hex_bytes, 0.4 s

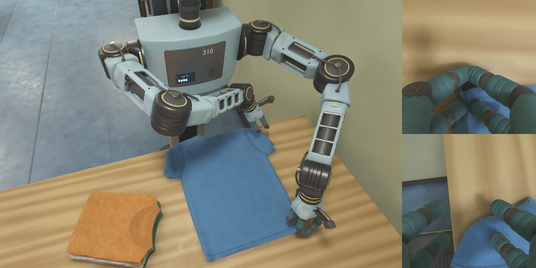R 256 713 595, 52 85 10, 19 1 -98, 41, tips 19 -29 131, 19 28 131, -19 28 131, -19 -29 131. L 331 736 189, 11 93 -36, -95 -1 -30, 0, tips 19 4 131, 19 -5 133, -19 -8 129, -19 7 128. Base. Camera 1567, 1 80 60, 100 -1 0

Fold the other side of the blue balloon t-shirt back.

7AE7EB8867F5800813A0080080080080080080080080080080080D7FF800800800800800800FFF800800800800800800800800800800800800800800800
